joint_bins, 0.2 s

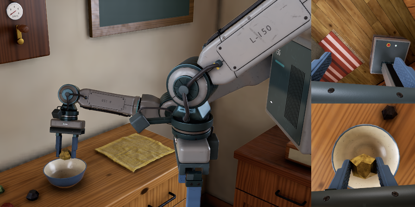R joints 56 5 44 -158 97 -80, 793 -226 109, 6 33 -94, 98 -18 0, 43. L joints -17 144 122 131 -48 25, 451 379 351, 0 0 -100, 0 -100 0, 110. Torso joints 821. Camera 533 936 730, -4 -94 -35, -100 4 1

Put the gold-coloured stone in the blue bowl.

127 128 117 127 117 124 77 128 128 128 128 128 128 255 128
